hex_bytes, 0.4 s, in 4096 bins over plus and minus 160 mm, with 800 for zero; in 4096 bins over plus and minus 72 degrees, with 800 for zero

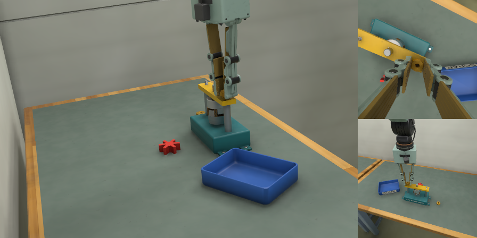R 78 347 1123, 0 100 0, 56 0 -83, 26. Camera 510, -3 35 94, 100 10 0

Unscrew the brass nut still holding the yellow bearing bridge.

8008008008037FD40CE52
